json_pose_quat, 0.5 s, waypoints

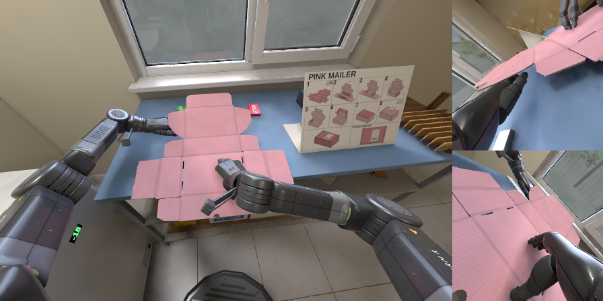R 445 54 16, 21 6 -98, 82 53 21, 96, tips 16 -9 123, 21 106 124, 3 106 125, -13 107 122, -27 102 104. L 663 319 -1, 27 -32 -91, -31 87 -39, 30, tips 55 -104 75, 27 -143 97, 4 -153 102, -18 -145 97, -40 -120 89. Base. Head 7 38. Camera 157 12 489, 68 9 -73, 11 -99 -2
{"right": {"position": [0.445, 0.054, 0.016], "rotation": [0.081, 0.479, 0.871, 0.076], "gripper": 0.096, "thumb": [0.016, -0.009, 0.123], "index": [0.021, 0.106, 0.124], "middle": [0.003, 0.106, 0.125], "ring": [-0.013, 0.107, 0.122], "little": [-0.027, 0.102, 0.104]}, "left": {"position": [0.663, 0.319, -0.001], "rotation": [0.107, -0.179, 0.960, -0.185], "gripper": 0.030, "thumb": [0.055, -0.104, 0.075], "index": [0.027, -0.143, 0.097], "middle": [0.004, -0.153, 0.102], "ring": [-0.018, -0.145, 0.097], "little": [-0.040, -0.120, 0.089]}, "base": [0.000, 0.000, 0.000], "head": [0.115, 0.664]}

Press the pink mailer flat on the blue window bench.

{"right": {"position": [0.448, 0.055, 0.011], "rotation": [0.000, 0.479, 0.878, 0.003], "thumb": [0.015, -0.012, 0.123], "middle": [0.004, 0.106, 0.125], "ring": [-0.012, 0.107, 0.122], "little": [-0.028, 0.104, 0.102]}, "left": {"position": [0.669, 0.317, 0.023], "rotation": [0.152, -0.148, 0.955, -0.206], "thumb": [0.055, -0.104, 0.074], "index": [0.027, -0.143, 0.098], "little": [-0.040, -0.122, 0.085]}, "head": [0.114, 0.665]}
